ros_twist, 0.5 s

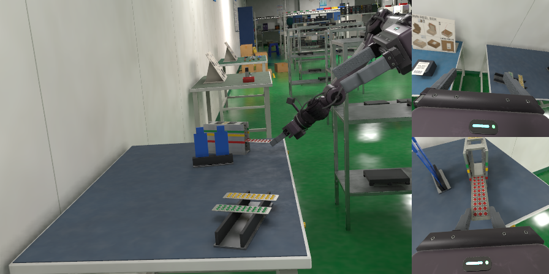R 427 -646 54, 71 -37 -60, -46 -89 0, 42. L 452 316 401, 85 -18 -49, -18 -98 6, 110. Base. Camera 693 1102 502, 0 -97 -23, -100 2 -8

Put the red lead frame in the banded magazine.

right_twist: {linear: {x: 0.145, y: -0.074, z: 0.000}, angular: {x: 0.00, y: 0.00, z: 0.00}}
right_gripper: {position: 0.032}
left_twist: {linear: {x: 0.001, y: -0.001, z: 0.000}, angular: {x: 0.00, y: 0.00, z: 0.00}}
left_gripper: {position: 0.110}
cmd_vel: {linear: {x: 0.000, y: 0.000}, angular: {z: 0.000}}
